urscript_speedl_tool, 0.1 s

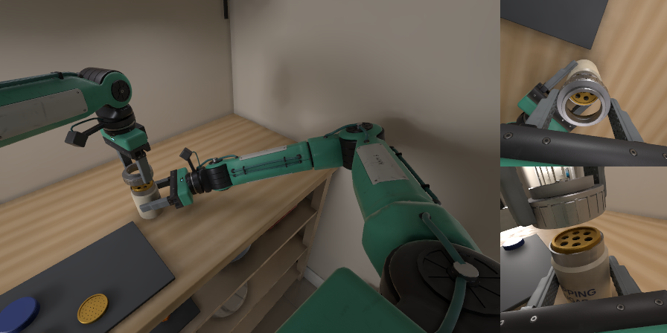R -281 452 451, -95 18 -25, -26 0 97, 65. L -280 360 451, 1 100 1, -81 0 59, 67. Base. Camera 504, 0 61 79, 100 0 0

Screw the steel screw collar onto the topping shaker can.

speedl(in_tool([0.000, 0.000, 0.000, 0.00, 0.00, 0.00]), a=5) # right
rq_move(127) # right
speedl(in_tool([-0.004, 0.007, 0.068, 0.00, 0.00, 0.00]), a=5) # left
rq_move(121) # left
set_base([0.000, 0.000, 0.00])
